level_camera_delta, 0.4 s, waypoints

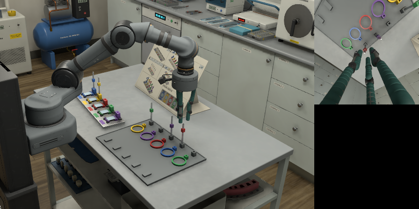R 122 805 1417, 0 100 0, -58 0 81, 28. Base. Camera 951, 1 47 88, 100 -2 0

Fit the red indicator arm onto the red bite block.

R499548500500499499500 B500500500
